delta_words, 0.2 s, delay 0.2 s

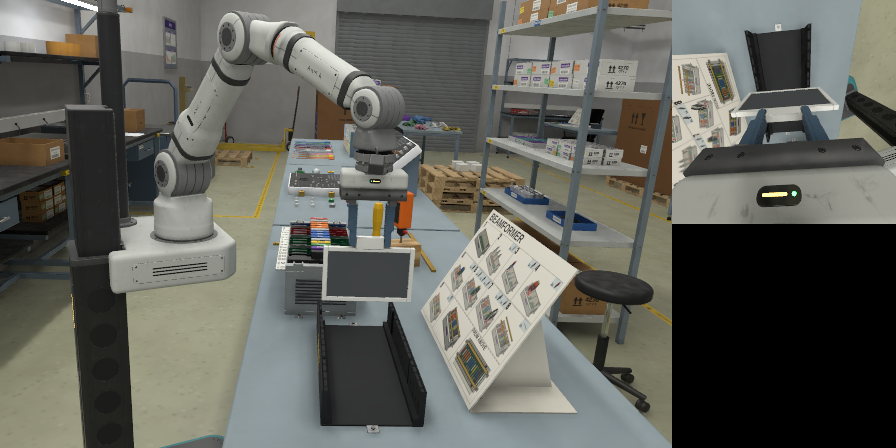R 72 271 935, 1 100 0, -100 1 -5, 49. Base. Camera 549, 1 26 97, 100 -5 0

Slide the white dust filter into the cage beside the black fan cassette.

R left 25 up 10 away 95 tipaway 0 close 10 B500500500
